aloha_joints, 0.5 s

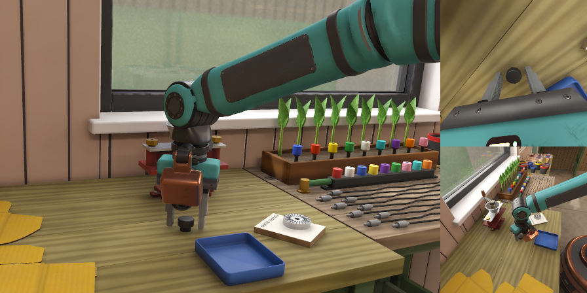R joints -27 8 105 0 66 -128, 644 300 20, 0 0 -100, -42 -91 0, 48. Camera -184 552 372, 91 -34 -23, -34 -94 7
[-0.475, 0.143, 1.834, 0.001, 1.156, -2.238, 0.44]

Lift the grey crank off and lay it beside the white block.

[-0.439, 0.156, 1.649, 0.000, 1.330, -2.222, 0.44]
